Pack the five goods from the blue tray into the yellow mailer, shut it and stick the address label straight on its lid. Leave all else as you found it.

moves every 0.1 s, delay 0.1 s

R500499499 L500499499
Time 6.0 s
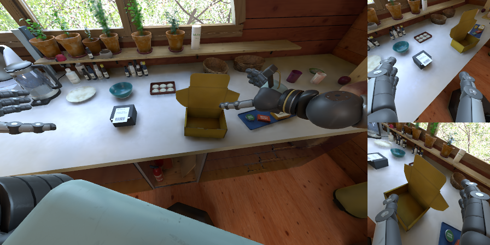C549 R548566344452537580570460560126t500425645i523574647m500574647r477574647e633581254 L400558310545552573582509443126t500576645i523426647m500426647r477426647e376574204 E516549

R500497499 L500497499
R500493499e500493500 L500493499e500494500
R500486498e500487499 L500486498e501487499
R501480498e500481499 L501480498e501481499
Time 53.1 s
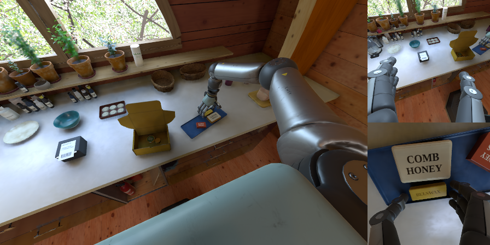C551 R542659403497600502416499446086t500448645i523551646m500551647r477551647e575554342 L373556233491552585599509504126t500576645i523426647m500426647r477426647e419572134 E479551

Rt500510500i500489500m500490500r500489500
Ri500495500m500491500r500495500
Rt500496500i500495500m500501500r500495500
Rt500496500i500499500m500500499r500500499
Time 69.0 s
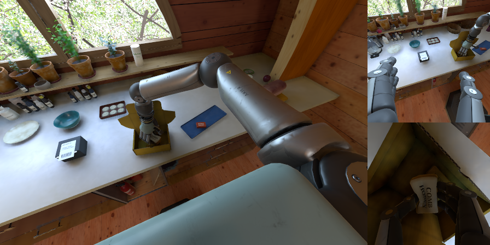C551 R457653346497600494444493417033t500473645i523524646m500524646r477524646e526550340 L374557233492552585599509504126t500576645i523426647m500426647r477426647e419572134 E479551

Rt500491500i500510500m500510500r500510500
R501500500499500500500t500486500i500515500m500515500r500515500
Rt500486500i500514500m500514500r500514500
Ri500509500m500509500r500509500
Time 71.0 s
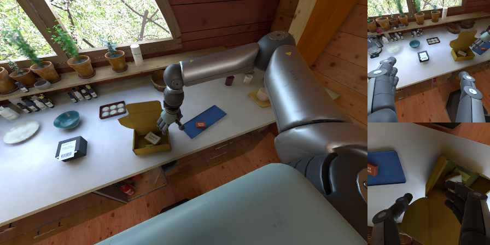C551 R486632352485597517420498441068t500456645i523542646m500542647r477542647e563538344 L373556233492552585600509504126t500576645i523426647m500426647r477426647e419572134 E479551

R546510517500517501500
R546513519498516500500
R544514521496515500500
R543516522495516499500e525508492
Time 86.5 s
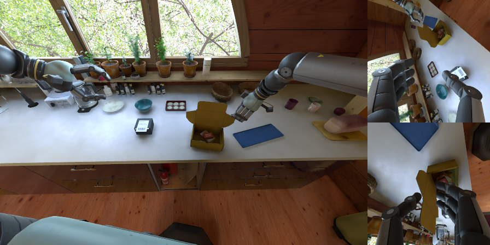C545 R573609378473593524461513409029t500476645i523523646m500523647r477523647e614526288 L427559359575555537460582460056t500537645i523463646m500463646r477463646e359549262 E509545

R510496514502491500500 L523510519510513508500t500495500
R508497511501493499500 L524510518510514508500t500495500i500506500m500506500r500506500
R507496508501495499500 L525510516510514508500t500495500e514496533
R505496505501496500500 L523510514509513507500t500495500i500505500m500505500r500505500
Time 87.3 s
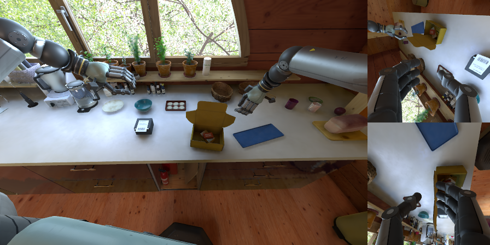C545 R578606386469593522478515404029t500476645i523523646m500523647r477523647e607526293 L443567372575562525437578497034t500527645i523475646m500475646r477475646e367548285 E509545

R501499498 Lt500499500i500500501m500500501r500500501
Lt500494498i500503499m500503499r500503499
Lt500504501i500500501m500500501r500500501
Lt500503501
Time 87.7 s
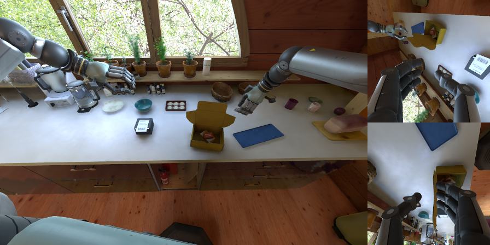C545 R578606386469593522478516404029t500476645i523523646m500523647r477523647e607526293 L443567372575562525437578497027t500521644i523477647m500477647r477477647e367548285 E509545

R501500498 L502498498
hold
hold
hold
hold
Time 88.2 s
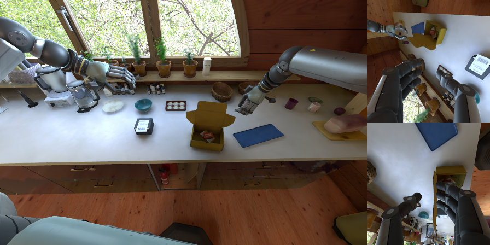C545 R579606386469593522478516404029t500476645i523523646m500523647r477523647e607526293 L443567372575562525437578497029t500524645i523477647m500477647r477477647e367548285 E509545

L504501500501502501500
L510504503503505502500
L518508507505508503500
L525512510507511504500e514495521
L530516513509514505500
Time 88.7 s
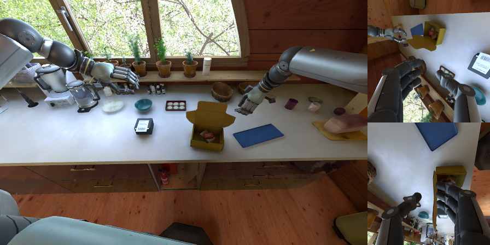C545 R579606386469593522478516404029t500476645i523523646m500523647r477523647e607526294 L447569374575563523435576504029t500524645i523477647m500477647r477477647e370548289 E509545

L535517514511517506500
L540522514512519507500e530493534
L543525514514521508500e534490534
L544526514516523509500e538489534
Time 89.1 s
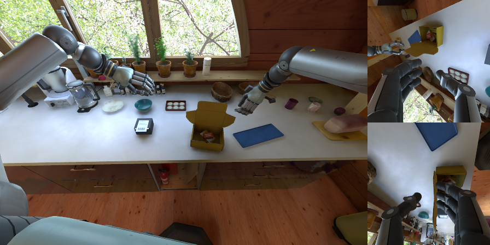C545 R579606386469593522478516404029t500476645i523523646m500523647r477523647e607526293 L462577380573567513433567532029t500524645i523477647m500477647r477477647e379545301 E509545

L544528513517525511500e542489534
L543528512518525511500e545488531
L540527511519526512500e546487527
L536526511520527512500e547486523
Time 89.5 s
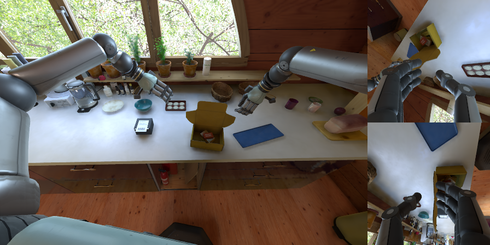C545 R579606386469593522478515404029t500476645i523523646m500523647r477523647e607526293 L480590386566575505444545569029t500524645i523477647m500477647r477477647e396540315 E509545

L532523511520526513500
L528520511518525513500
L523516510517524512500
L519512510516522511500
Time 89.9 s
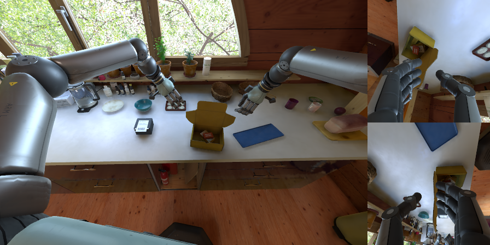C545 R578606386469593522478516404029t500476645i523523646m500523647r477523647e607526293 L494601391551586504472512595029t500524645i523477647m500477647r477477647e415534323 E509545

L515508509514519510500
L512505508511516508500
L508503506509512507500
L505502504506508505500
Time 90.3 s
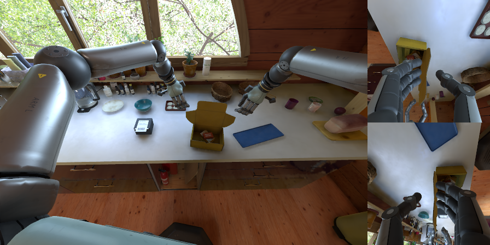C545 R578606386469593522478515404029t500476645i523523646m500523647r477523647e607526293 L501605396540591508502490599029t500524645i523477647m500477647r477477647e430530326 E509545

L502500501503504503500
L500499499502502501500
L499500499
hold
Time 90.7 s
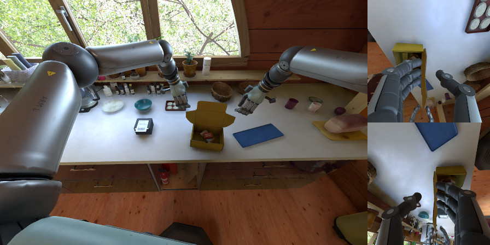C545 R578606386469593522478515404029t500476645i523523646m500523647r477523647e607526293 L503606398536593511511484598029t500524645i523477647m500477647r477477647e434529326 E509545

hold
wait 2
L498499498
hold
L498499498
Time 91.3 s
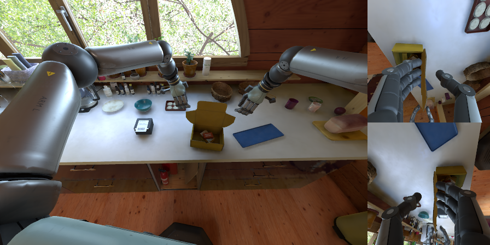C545 R578606386469593522478515404029t500476645i523523646m500523647r477523647e607526293 L503606398536593511511484598029t500524645i523477647m500477647r477477647e433529326 E509545

hold
hold
R499500498 L500500498i500502499m500502499r500501499
R497505498m500499500 L502504498t500498499r500502499
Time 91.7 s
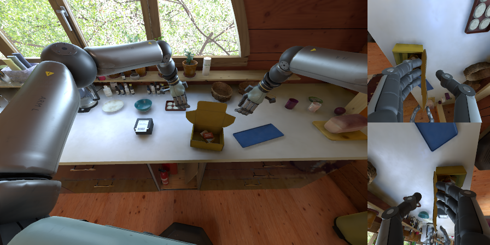C545 R578606386469593522478515404029t500476645i523523646m500523647r477523647e607526293 L503606398536593511510484598029t500524645i523477647m500477647r477477647e433529326 E509545

R494511498t500504499i500498499m500498499r500498499 L505511498499500500500t500495499i500504499m500504499r500504499
R490520499500499500500t500501500i500499500m500499500r500499500 L508520498t500499500i500501500m500501500r500501500
R488526499t500501500m500499500 L510526498t500496499i500502500m500502500r500502500
R488526499499499500500t500504499i500498500m500497500r500497500 L509525499499500500500t500499501
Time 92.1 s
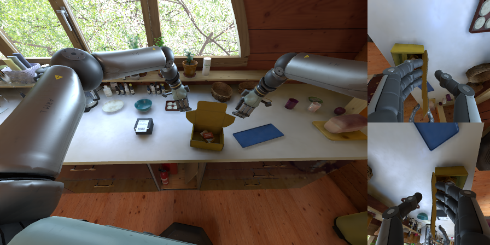C545 R575613386469593522479515404027t500477644i523522646m500522646r477522646e607529294 L505613397536593510511485598024t500522644i523480646m500480646r477479646e435532327 E509545

R490521499t500502500i500498500m500498500r500498500 L508521498t500500501i500499500m500499500r500499500
R493515499t500504500i500496500m500496500r500496500 L506516497t500496499i500502500m500502500r500502500
R495511499500500500500t500503501i500496500 L504511497499500500500t500499500i500501500m500501500r500501500
R497506499t500502500i500499500m500498500 L502505498i500499500m500499500r500499500
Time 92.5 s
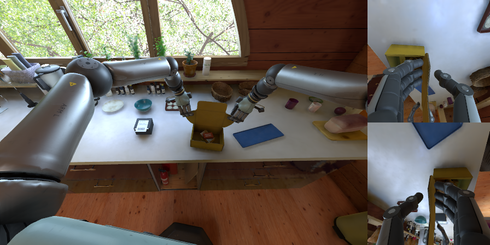C545 R572622386469593520479514403021t500480644i523520646m500519646r477519646e605534296 L509622397536593509511486598022t500520644i523480646m500480646r477480646e439538329 E509545

Rt500500501 L500501499t500495499i500502500m500502500r500502500
Rt500501500i500500501 Lt500500501i500501500m500501500r500501500
Rt500505498i500497499m500497499r500497499 Lt500498500i500504500m500504500r500504500
Rt500503500i500498500m500497500r500497500 Lt500497500i500504500m500504500r500504500
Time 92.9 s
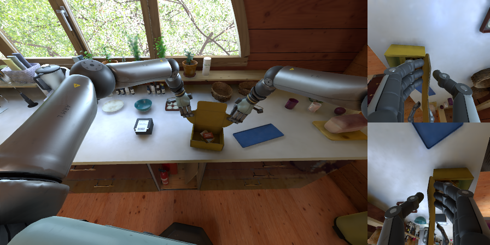C545 R571623386469593520479514403019t500481645i523519647m500518646r477518646e605535297 L509623397536593508511487599019t500518644i523482646m500482646r477481646e440539329 E509545

Rt500504500i500495500m500496500r500496500 Lt500496500i500504500m500504500r500504500
Rm500497501r500496501 Lt500496500i500504500m500504500r500504500
Rt500503500i500496500m500496500r500496500 Lt500496500i500504500m500504500r500504500
Rt500504500i500495500m500495500r500495500 L499499498t500496500i500504500m500504500r500504500
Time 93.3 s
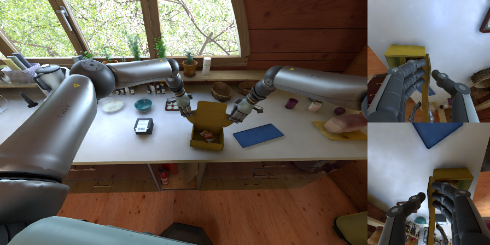C545 R571623386469593520479514403011t500485644i523514647m500514647r477513647e605535297 L509623397536593508511487599011t500515644i523486646m500486646r477486646e440539329 E509545

Ri500495500m500495500r500495500 Lt500496500i500504500m500504500r500504500
Rt500504500i500495500m500495500r500495500 Lt500496500i500504500m500504500r500504500
Rt500504501i500495500m500495500r500495500 Lt500496500i500504500m500504500r500504500
Ri500495500m500495500r500499500 Lt500496500i500504500m500504500r500504500
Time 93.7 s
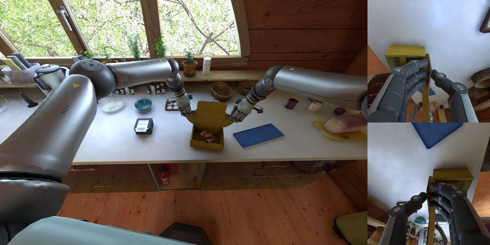C545 R571623386469593520479514403002t500489644i523509647m500509647r477509647e605535297 L509623397536593508511487599003t500511645i523490646m500490646r477490646e440539329 E509545

Rt500499500i500498500m500499500r500499500 Lt500501500i500505500m500505500r500504500
R499499498499503500500t500504498i500498499m500498499r500497499 L499499497500497500500t500499500i500501500m500501500r500501500
R499499496498506500500t500509495i500497498m500496497r500494497 L500499496499494500500t500494497i500502499m500502499r500502499
R498499494497510501500t500513494i500496498m500494497r500493497 L500500495497489500500t500487495i500503498m500503498r500504498
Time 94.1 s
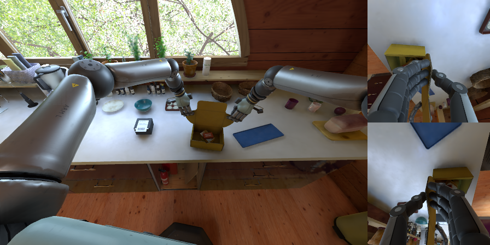C545 R571623386470593520476513404001t500489645i523507647m500507647r477508647e605535297 L509623397535593509508487599001t500511645i523493647m500493647r477492647e439539329 E509545

R497498493497515501500i500496498 L500499493496485500500t500486493i500505497m500505497r500505497e499501500
R497498493497517502500i500495498m500494498r500493498 L500499491496483500500t500488494r500506497e497501500
R496498493496518502500r500493497 L500499491496483499500i500506498m500506498r500507497e496502500
R496499493496518502500r500492497 L501499492496482499500t500488495i500505498m500506498r500508497e499505501
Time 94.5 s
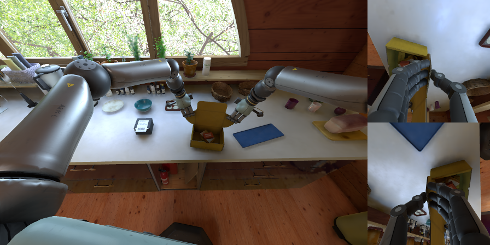C545 R571623383472593522456508411000t500491644i523506646m500507646r477508647e608536295 L509623394533594511485493599000t500508644i523494646m500493646r477491646e437539329 E509545

R495499493496518503500 L502499492496482499500e500506501
R494499493496518503500 L503499492496482499500
R494499493497518503500e501502500 L503499491495482498500
R493499494497518503500 L504499492496482498500
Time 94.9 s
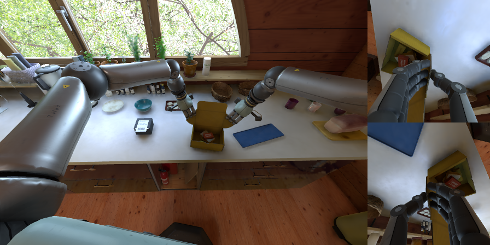C545 R569623381475594524433501426000t500490644i523505646m500506646r477507647e610537294 L510623392531594514459500591000t500509645i523494646m500493646r477491646e434540329 E509545

R493499494497518504500 L504499492496482498500
R492499494497518504500 L505499492496482497500
R492499495498518504500 L505499493496482497500
R492499496498518504500 L505499493497482496500
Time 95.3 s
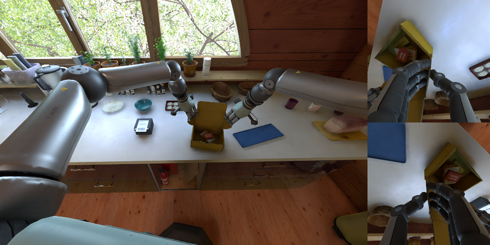C545 R567624379477594526415494447000t500490644i523506646m500506646r477507647e612538293 L511623389531594517436507577000t500509645i523494646m500493646r477492646e432542329 E509545

R492499496499517505500 L506500493498482496500
R491499495500518505500 L506500493498482496500
R491500495501518505500 L507500493499483496500
R491500495502517505500 L507501493500483495500
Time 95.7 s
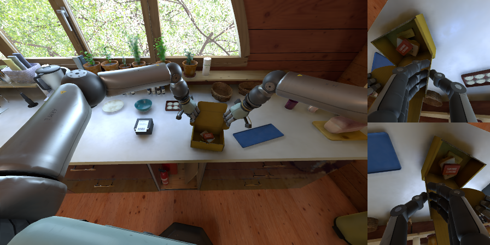C545 R564624378478592532405487472000t500491644i523506646m500506646r477506647e615541291 L514623387531593522418513556000t500508645i523494646m500493646r477492646e431545329 E509545

R491500495503517505500 L506501492501482494500
R491501495504517505500 L506502492503483494500
R491502494506517505500e506506495 L506503491504484494500
R491504492509514504500 L505505489507486493500e491510499
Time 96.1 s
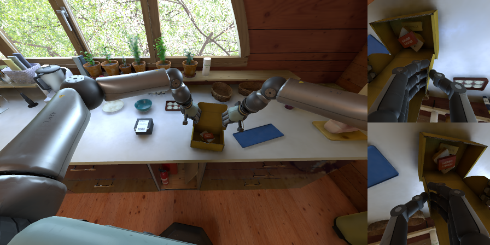C545 R561624376481589541402481497000t500491644i523506646m500506647r477506647e618545289 L516624384531589533408519534000t500508644i523493646m500493646r477493646e428549329 E509545

R492506489513511503500 L504507487511489493500e487512497
R494509487516506502500 L502510485515494493500e482515497
R495512485518501501500 L500512484517498494500
R496513486519499499500 L499514485518501495500
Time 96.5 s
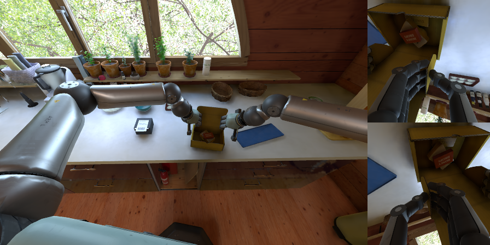C545 R559626372485578561403476506000t500491644i523507646m500506647r477506647e624548283 L517626380534578553406524524000t500508644i523492646m500493647r477493646e421553328 E509545

R497514486519499498500 L499515485518502495500
R497515488518498499500 L499516486518502495500e483518493
R497515489518498499500 L499516488517502496500
R498514490517498498500e506529485 L499515490516502497500
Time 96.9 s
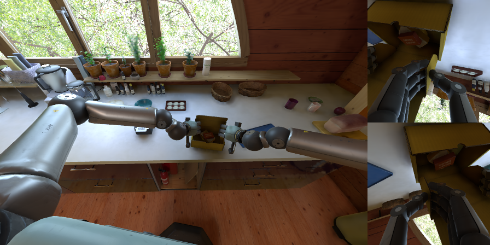C545 R558632367485559579403477498000t500491644i523508647m500506647r477505646e632559274 L517632375539559570408523532000t500508644i523491647m500493647r477493646e413561325 E509545

R498513491515498498500e502534487 L499515491515502497500t500489495i500508497m500507497
R498512493514498498500e499535489 L499513492514502497500
R499512494514498498500i500493497m500493497r500495498e495535492 L499513493513502498500e524505507
R499512494514498498500e492532496 L499514494513502498500e529514507
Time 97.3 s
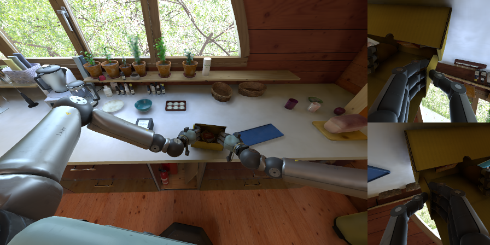C545 R557638364485542589402481492000t500491644i523508647m500507647r477505646e633572268 L516637372543542580410520537000t500508644i523491647m500493647r477494646e415563325 E509545

R499511494513498498500 L498512495513502498500e528519504
R499508496510499498500 L498510496511502499500e524520502
R498504497506499499500 Le510516499
R498498499500500500500 L500500499500500500500
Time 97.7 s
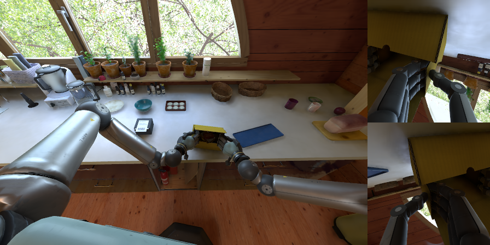C545 R557642363484528595402484488000t500491644i523507647m500506647r477506647e630583267 L515641370545528585411516542000t500508644i523492647m500492647r477493646e425570327 E509545

R498493502494500501500 L501495501494500501500e480498496
R498489503490500501500 L502491502490500503500e467496492
R499487503488501501500 L501488503488500503500e465499490
R499488503489501501500 L501489503489500503500e472502490
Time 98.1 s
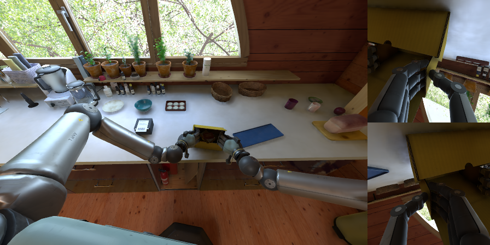C545 R557639364484537592402482491000t500491644i523507647m500506647r477506647e631580267 L516638371543537582410519539000t500508644i523492647m500493647r477493646e418570325 E509545

R499491502491500500500 L500492502492500502500
R499494501
R499497499498500500500 L500498499498501501500
hold
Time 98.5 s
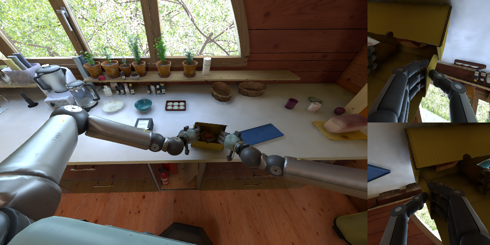C545 R557636365485546588402480494000t500491644i523508647m500506647r477505647e633573267 L516635372542546579409521536000t500508644i523492647m500493647r477493646e410570322 E509545

R499499499
Lt500492496i500507497m500506497r500505498
Lt500497499i500503499m500502499r500502499
Lt500501500i500499500m500499500r500499500
hold
Lt500501500i500499500m500499500r500499500
Li500499500m500499500r500499500
Lt500502500i500497500m500497500r500497500
Lt500507500i500493500m500493500r500494500
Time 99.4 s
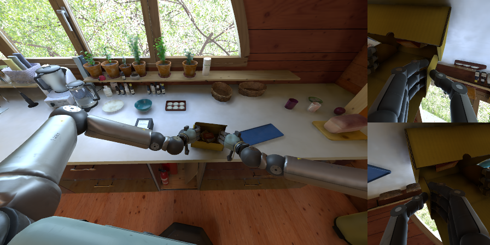C545 R557636365485546588402480494000t500491644i523508647m500506647r477505647e634572267 L516635372542547578409520537002t500510645i523490647m500491647r477491646e409570322 E509545

Lt500509500r500493500
Lt500509500
Lt500507500
Lt500505500i500500499
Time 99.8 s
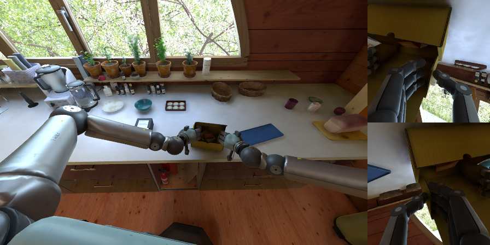C545 R557636365485546588402480494000t500491644i523507647m500506647r477506647e633572267 L516635372542547578409520537016t500518645i523484647m500485647r477485646e409570322 E509545

L498499499t500499500
L496496493
L493492486t500500501i500496500m500497500r500497500
L488487480t500505500i500493500m500493500r500493500
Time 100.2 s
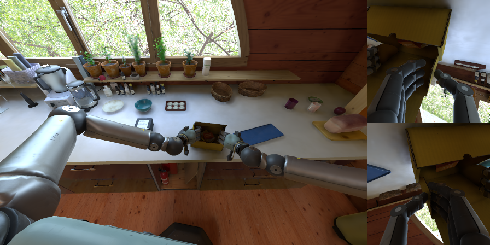C545 R557636364485546587402480494000t500491644i523507647m500506647r477506647e633572267 L515635370542547578409520537018t500519645i523484646m500484647r477484647e409570322 E509545

L480483477499500501500i500493500
L468482485497502503500t500504500e466487483
L457483497497504506500e458480477
L461486500500506509500
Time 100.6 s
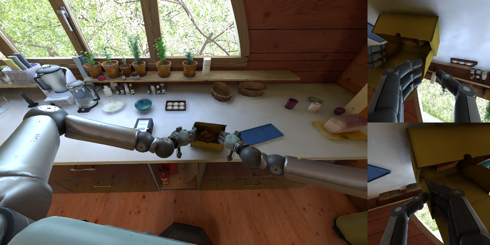C545 R557636365485546588402480494000t500491644i523507646m500506647r477506647e633572267 L505628363542550576409518538029t500524645i523478646m500478647r477478647e398566317 E509545

L475490498505507512500
L490494497510506514500
L499497496512506514500
L502498495512506513500e507497506
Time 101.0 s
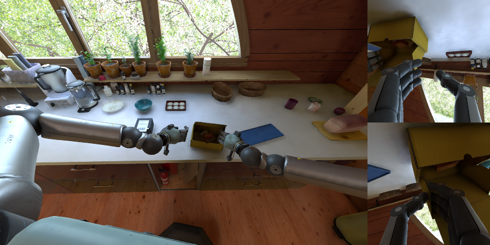C545 R557636365485546587402480494000t500491644i523507646m500506647r477506647e634572267 L496624363540550577412498547029t500524645i523477646m500477647r477477647e389561311 E509545

L502497494512506513500e510495507
L502497494513506513500e513500509
L502498495513507513500e512507508
L502498496512507513500e511514507
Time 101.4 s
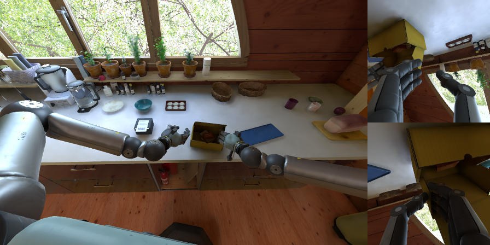C545 R557636365485546587402480494000t500491644i523507646m500506647r477507647e634572267 L497623361538544581420471553029t500524645i523477646m500477647r477477647e392560314 E509545

L502497496512506512500e513519507
L501497495513506512500e515523506
L501497496513506513500e512528502
Rt500509496i500494497r500493496 L501497496513506513500e509530498
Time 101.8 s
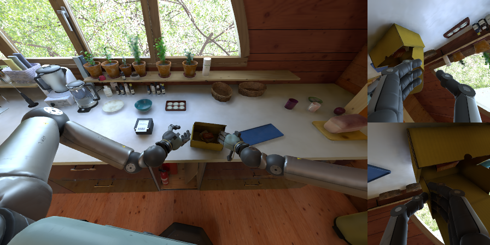C545 R557636365485546587402480494000t500491644i523507646m500506647r477507647e634572267 L497623359538537585433448553029t500524645i523477646m500477647r477477647e397567317 E509545

L501497495514506513500e506531495
L501497495514506513500e503530492
L501497495513506513500e498528488
L501497495513506513500e495525486
